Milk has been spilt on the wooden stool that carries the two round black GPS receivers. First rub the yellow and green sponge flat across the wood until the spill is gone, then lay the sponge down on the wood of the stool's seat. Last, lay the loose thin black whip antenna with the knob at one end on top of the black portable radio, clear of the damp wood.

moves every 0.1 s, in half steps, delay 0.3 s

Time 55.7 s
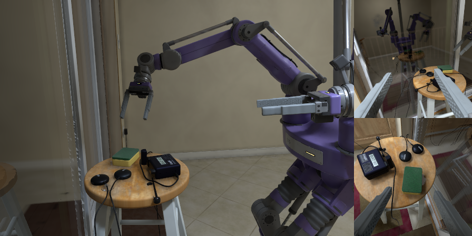C514 R461560479485577438403500523080e569482527 L546531390403513519520502598080e631452437

L440556506486528482500
L441556507486528480483
L442556505486528480500
L444556506486528482496
L445554504486528482500
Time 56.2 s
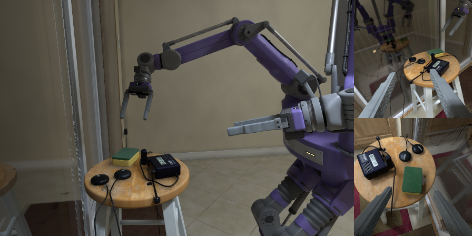C514 R461560478485577438403500523080e569482527 L530545391413530538543509590059e622457426

L445554504486528482495
L443554503486528482500
L443554503484528481495
L445554502484528481500
L445554502486526482494
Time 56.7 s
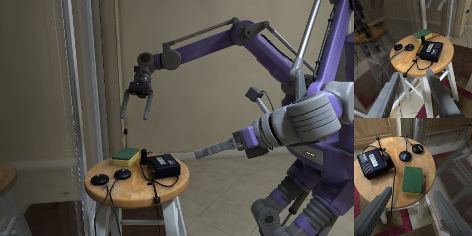C514 R461560478485577438403500523080e569482527 L515560392432550554566510574050e610465417

L444554501486526482500
L444554501486528482496
L446550500488526482500
L452544501489522485500
L468532500491516490500
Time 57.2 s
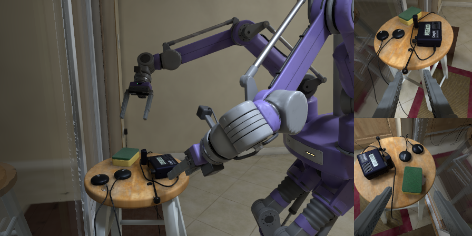C514 R461560478485577438403500523080e569482527 L500575393457567560584506553035e595478411

L480520501494508493500
L491510501497504497500
hold
hold
hold
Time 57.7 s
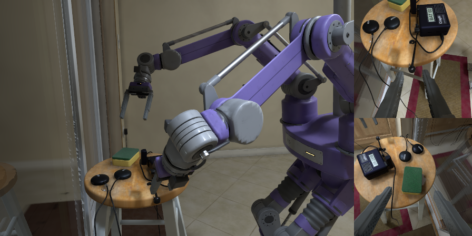C514 R461560478485577438403500523080e569482527 L491584393475576560592500539035e584493409

L497506503
L494514509
L490524515
L488532521
L489534522
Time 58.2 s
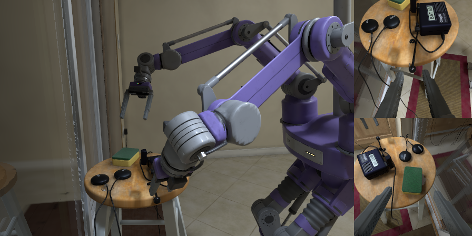C514 R461560479485577438403500523080e569482527 L490585394475576560592500539035e584494409

L493530519500500500497
L495524513500500500497
L496518511
L498510506500500500497
L499502502
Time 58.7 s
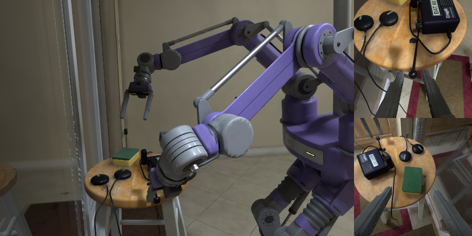C514 R461560478485577438403500523080e569482527 L488593399475576560592500539033e581498409

L500500500500500500497
hold
L500500500500500500497
hold
L500500500500500500497
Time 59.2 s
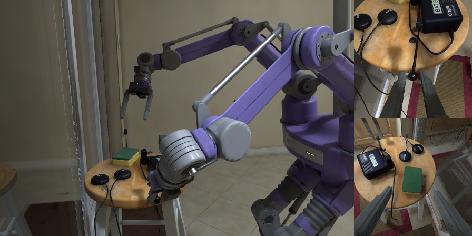C514 R461560478485577438403500523080e569482527 L487594400475576560592500539026e580499410

hold
L500500500500500500497
hold
L500500500500500500497
hold
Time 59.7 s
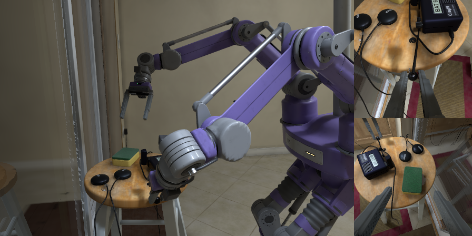C514 R461560478485577438403500523080e569482527 L487594400475576560592500539017e580499410

L501500498500500500497
L503498486500500500497
L506498472500500500497
L512498459500500500497
L515492452500500500497
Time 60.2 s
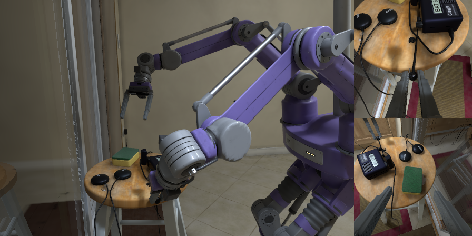C514 R461560478485577438403500523080e569482527 L487594399475576560592500539016e580499410

L511462461500500500497
L507428483500498500497
L505408510498494499497
L504406534498488499497
L505428558496478499497
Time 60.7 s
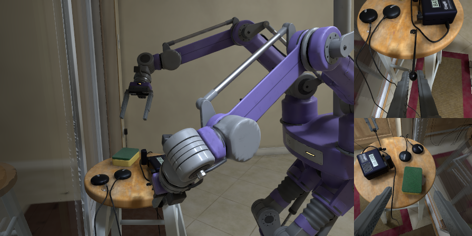C514 R461560478485577438403500523080e569482527 L490589390475576560592500539014e582500406

L510456573496468499497
L514480581496462499497
L514494579497460497497
L512500578497462497497
L513500576494462498497
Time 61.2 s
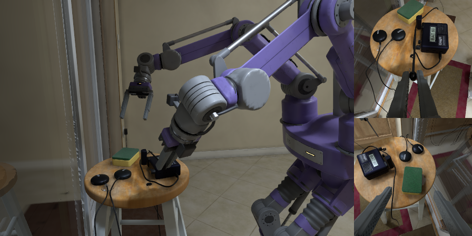C514 R461560478485577437403500523080e569482527 L492570402465578552583500556013e591479417

L515500577494462498497
L515504577497464497497
L514518568497466497497
L512534556496472499497
L508538535498482499497
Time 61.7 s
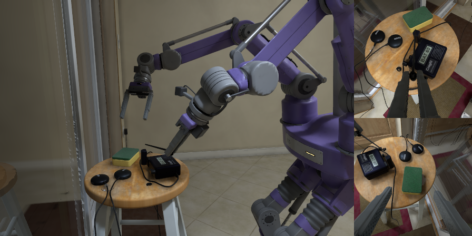C514 R461560479485577438403500523080e569482527 L496570423451581534558501582013e603464432

L501532513498494499497
L499518502501500498497
L501506498501500498497
L501500498500500500497
L500500500500500500497
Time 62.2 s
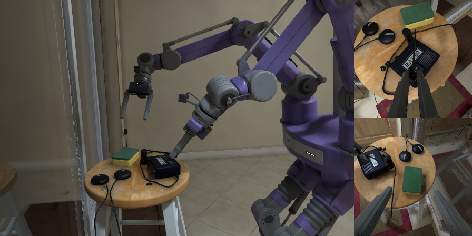C514 R461560478485577438403500523080e569482527 L498578434447582523543502590013e605462437

L500502500500500500497
L498508499500502500497
L497512501500504500497
L498516499500504500497
L500516500500504500497
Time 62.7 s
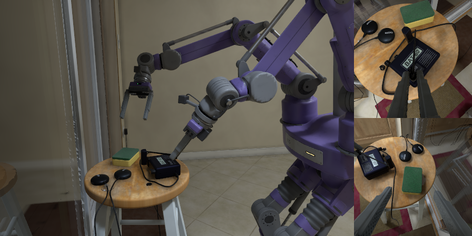C514 R461560478485577438403500523080e569482527 L498579433448582523543502590013e604463437

L500510500500504500497
L499502502500502500497
L500500500500500500497
L500500500500500500497
L500500500500500500527
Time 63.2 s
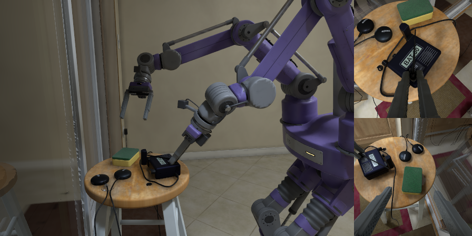C514 R461560478485577438403500523080e569482527 L498582433448582525546502589013e601465436

hold
hold
hold
hold
hold
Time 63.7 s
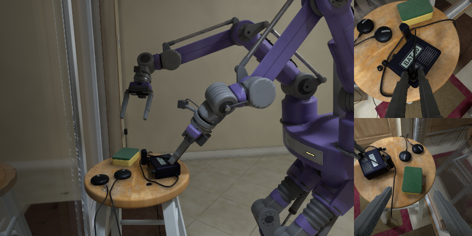C514 R461560478485577438403500523080e569482527 L498582433448582525546502589024e601465436

L500498500
L503490497
L510478495500500500504
L521456491
L529436486500500500519
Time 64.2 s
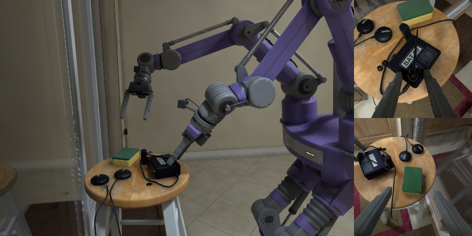C514 R461560478485577438403500523080e569482527 L498582433448582525546502589040e601465436

L537422482
L542416480500500500517
L542420480
L537430482500500500505
L527450487
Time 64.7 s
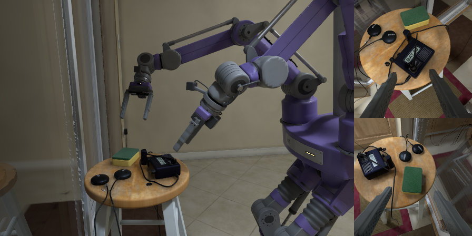C514 R461560478485577437403500523080e569482527 L505566430449582525546502589068e613458438

L516470491
L506488496
hold
L500500500
hold
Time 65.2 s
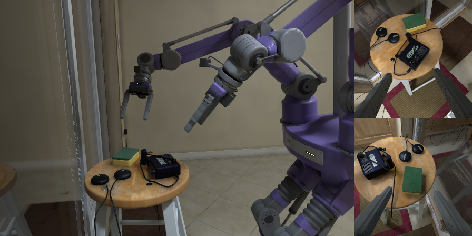C514 R461560478485577437403500523080e569482527 L512553426449582525546502589080e628452442

hold
hold
hold
hold
hold
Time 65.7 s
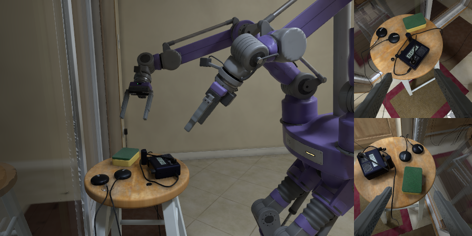C514 R461560478485577438403500523080e569482527 L513552426449582525546502589080e629452442

hold
hold
hold
hold
hold
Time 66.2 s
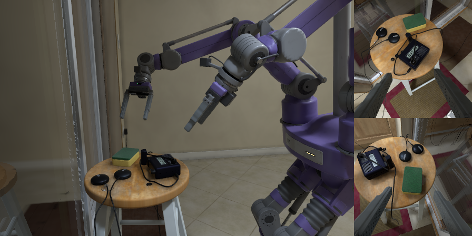C514 R461560478485577438403500523080e569482527 L513552426449582525546502589080e629452442

hold
hold
hold
hold
hold
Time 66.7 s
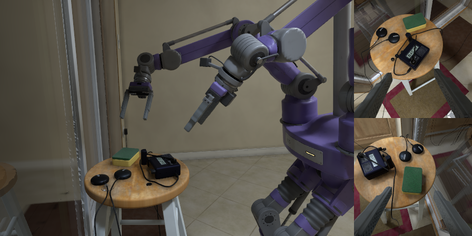C514 R461560478485577438403500523080e569482527 L513552426449582525546502589080e629452442

done
